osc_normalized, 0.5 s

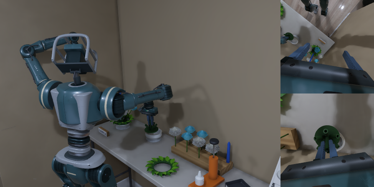R 511 -208 159, 4 -4 -100, 11 99 -4, 13. L 339 241 575, 0 0 -100, 0 100 0, 110. Base. Camera -1175 -996 1037, 84 43 -33, 44 -90 -5

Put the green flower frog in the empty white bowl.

[0.000, 0.000, 0.000, 0.000, 0.000, 0.000, 1.00, 0.000, 0.000, 0.000, 0.000, 0.000, 0.000, -1.00, 0.053, -0.036, 0.085]
